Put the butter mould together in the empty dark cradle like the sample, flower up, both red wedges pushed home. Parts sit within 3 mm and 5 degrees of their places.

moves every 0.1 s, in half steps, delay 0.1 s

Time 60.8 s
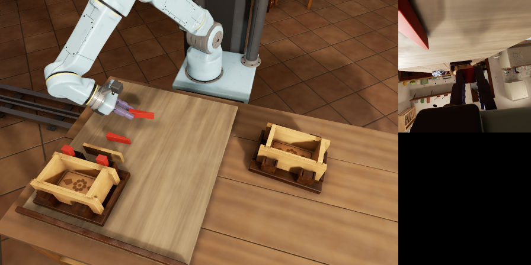C551 R458650387571570506491501600016e471570434

R583476474491444529500
R582476473488444526500
R584478470486444525500
R583480468482444524500
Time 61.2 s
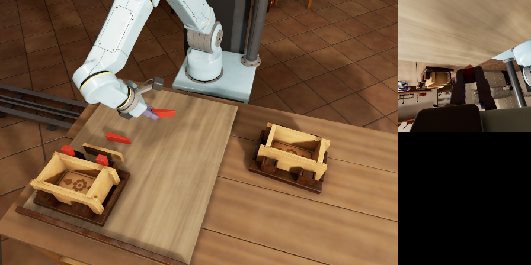C551 R476645380548584526449502586016e486565433

R583480468479444521500
R581480467477444520500
R582482465476446516500
R584482464474446512500
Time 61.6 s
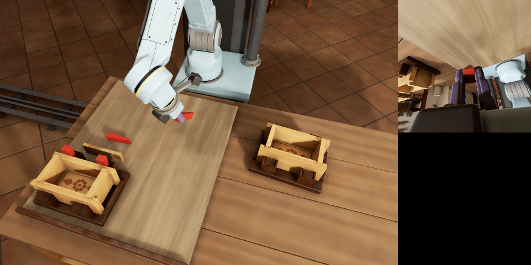C551 R494641373521594526417503556016e498561435

R585482465472444511500
R587482464471444509500
R588484462470444504500
R588486462470444501500
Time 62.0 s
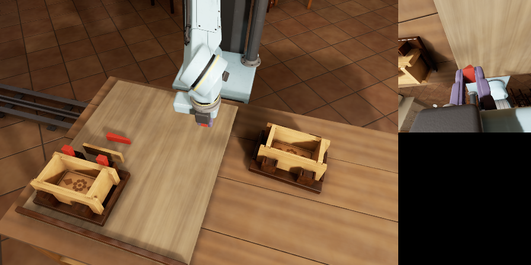C551 R513637365506599511401504516016e506559437

R589486463470444498500
R589486463471444494500
R589488463472444489500
R592488463472444487500
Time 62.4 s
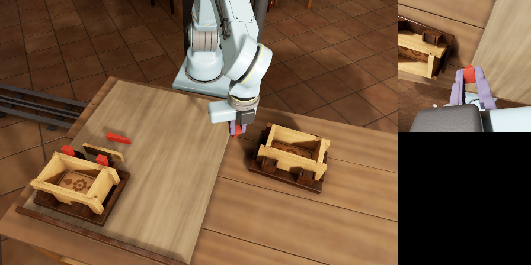C551 R533634357508599492404506472016e510559437

R594490465473444485500
R594492465476444482500
R592494466479444479500
R594498467481444476500
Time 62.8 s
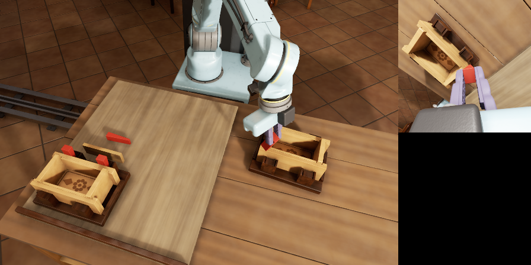C551 R554632349526595480426507433016e510563432

R593508469482446474500
R583520471487450475500
R553532482493466484500
R523542491498486490500
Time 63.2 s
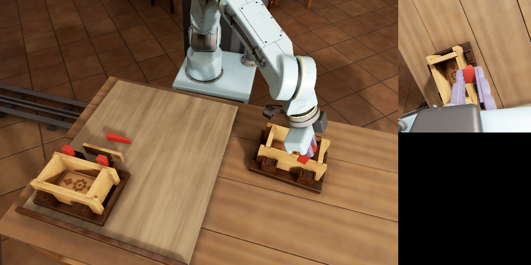C551 R573634343548586484458507409016e508572420

R504528498
R498512499
R497500500500500500500
hold
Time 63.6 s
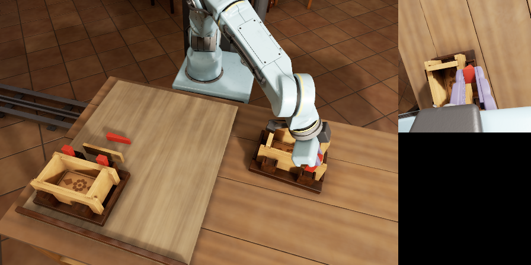C551 R574639343551585485461508408016e507574418

R502502501
R508506509500496500500
R511512515497494500500
R508518512
